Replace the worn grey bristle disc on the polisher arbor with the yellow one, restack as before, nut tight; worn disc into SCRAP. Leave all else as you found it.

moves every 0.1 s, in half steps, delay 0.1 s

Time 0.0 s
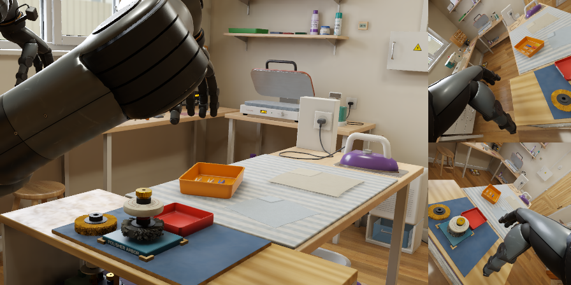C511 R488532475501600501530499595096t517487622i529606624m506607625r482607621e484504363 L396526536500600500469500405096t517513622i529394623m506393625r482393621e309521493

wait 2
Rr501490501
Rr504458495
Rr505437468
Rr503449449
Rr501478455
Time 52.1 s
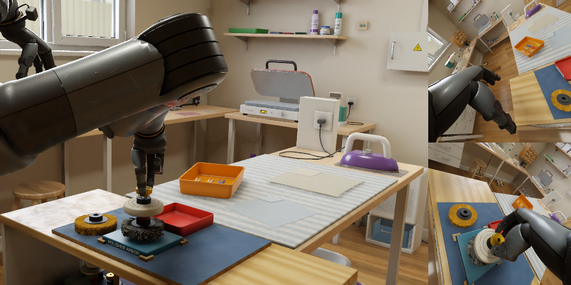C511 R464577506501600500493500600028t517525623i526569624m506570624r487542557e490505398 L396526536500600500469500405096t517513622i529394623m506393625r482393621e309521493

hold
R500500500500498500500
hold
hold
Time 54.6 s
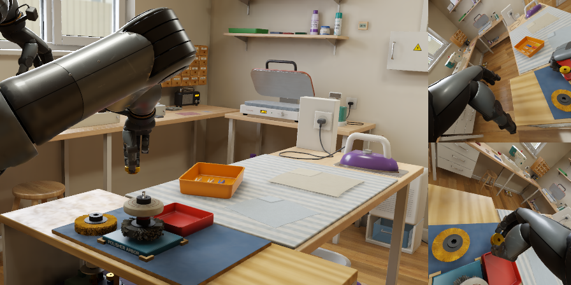C511 R452574535500600499481501598028t517525623i526569624m506570624r486542557e478503427 L396526537500600500469500405096t517513622i529394623m506393625r482393621e309521493

R493590524e484534542
R500594507e492534528
R503590499
R501570498
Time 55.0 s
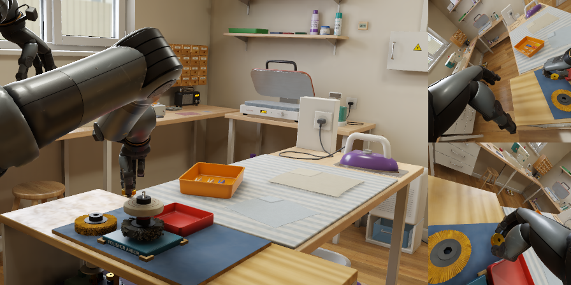C511 R449592542500600499481501598028t516525623i526569624m506570624r486543556e474510437 L396526537500600500469500405096t517513622i529394623m506393625r482393621e309521493

R498550499
R501534498
R501522498
R501510498
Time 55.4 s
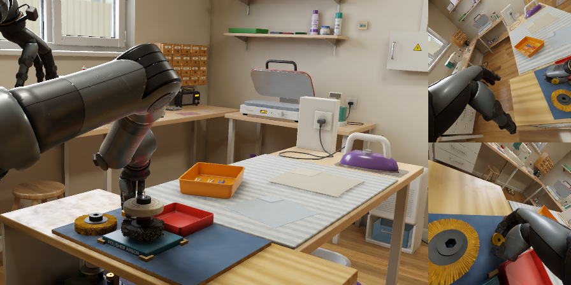C511 R449605541500600500481500598028t516525623i526569624m506570624r486543556e473515440 L396526537500600500469500405096t517513622i529394623m506393625r482393621e309521493

hold
hold
hold
Rt501510498i500496499m500495498
Rt500501500i500500501m500499500
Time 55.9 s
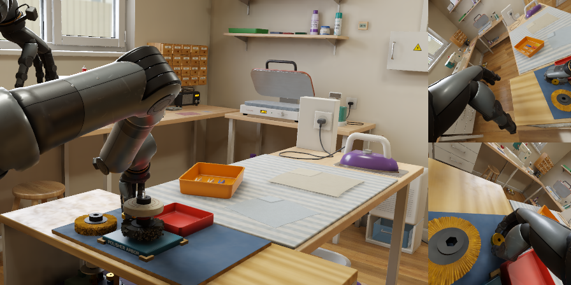C511 R449606541500600500481500598028t516525623i526569624m506570624r486543556e473516440 L396526536500600500469500405096t517513622i529394623m506393625r482393621e309521493

Rt500499500i500501500m500501500
Rt500499500i500502500m500502500
Rt500499500m500502500
hold
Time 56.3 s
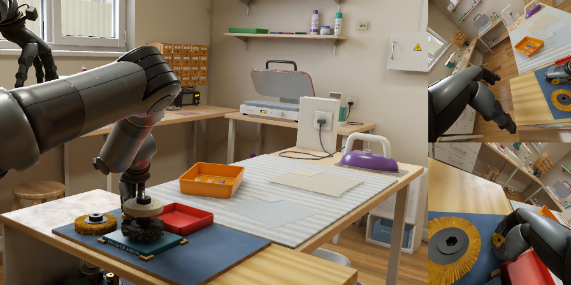C511 R449606541500600500481500598032t516523623i526571624m506571624r486543556e473516440 L396526536500600500469500405096t517513622i529394623m506393625r482393621e309521493

R500494500t500495500i500504500m500504500r500500501
R500484500r500499505
R499466502t501496500r500497506
R499444502r500498507e500472488
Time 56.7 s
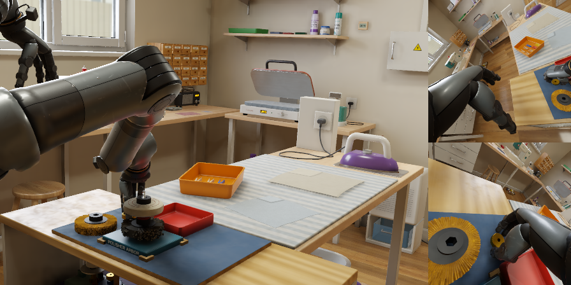C511 R449605541500600500481500598039t516519623i526574625m506575624r486543558e473515440 L396526537500600500469500405096t517513622i529394623m506393625r482393621e309521493

R498424499i500501500r500499505e501464482
R499410497r500500504e505464477
R503404490t500502500i500499500e508464467
R510404476500502500500t500506500i500497500m500498500e514462457
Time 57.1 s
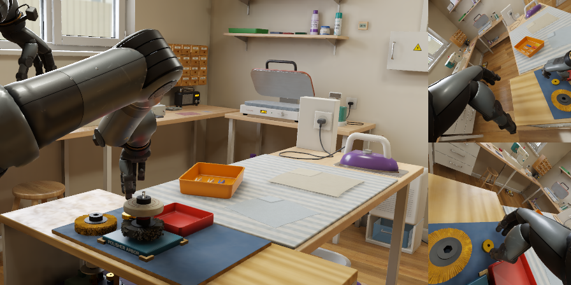C511 R449589541500600500481500598041t517518623i526576625m506576624r487540565e474508436 L396526536500600500469500405096t517513622i529394623m506393625r482393621e309521493

R515424460499510502500t500501500i500499500m500500501r500500501e517460449
R520448451499522502500t500505500i500498500m500497500r500500499e513460447
R524472442498532499500t500498500i500501500m500499500r500500501e515466444
R527488432498536499500e522478436
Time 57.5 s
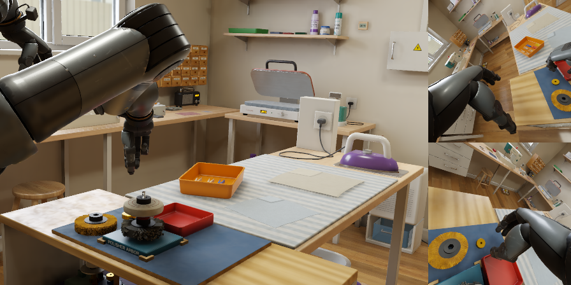C511 R453572534500600500489500599037t517521623i526574625m506575625r487540566e477499425 L396526536500600500469500405096t517513622i529394623m506393625r482393621e309521493

R530496424500534500500i500501500r500500501e534502432
R531500418498534499500e538512427
R530504424497534501500
R523508439499530502500
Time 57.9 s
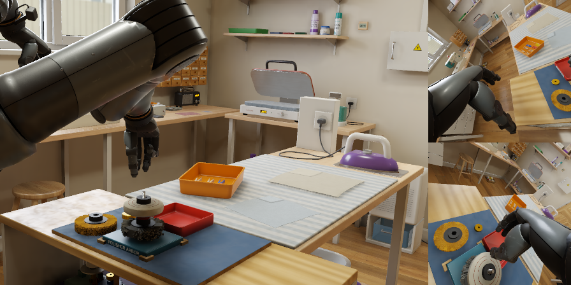C511 R459571517500600500516500599038t517520623i526575625m506574624r487540567e484498410 L396526536500600500469500405096t517513622i529394623m506393625r482393621e309521493

R516522458500522500500e520524468
R512542472498510499500e517528484
R508548484
R504538493
